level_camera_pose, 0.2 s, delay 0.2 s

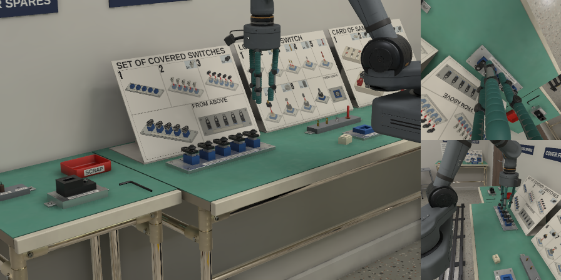R 134 438 1905, -1 100 1, 64 1 -77, 37. Base. Camera 601, -1 28 96, 100 2 0
R533610726499600501564501423037 B500500500

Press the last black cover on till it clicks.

R535607725500600500564500423085
